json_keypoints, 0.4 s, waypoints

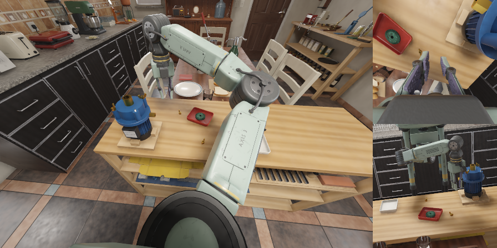R 722 144 165, -1 0 -100, -35 94 0, 26. Base. Head 5 47. Camera 235 7 490, 68 6 -73, 9 -100 0
{"arm": {"points": [723.4, 143.9, 284.5, 730.5, 122.0, 164.5, 714.2, 165.2, 164.5]}, "base": [0.0, 0.0, 0.000], "head": [0.087, 0.817]}

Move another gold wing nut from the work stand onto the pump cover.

{"arm": {"points": [774.4, 93.1, 163.8, 785.4, 72.7, 43.8, 762.7, 113.0, 43.7]}, "base": [0.1, 0.0, 0.000]}
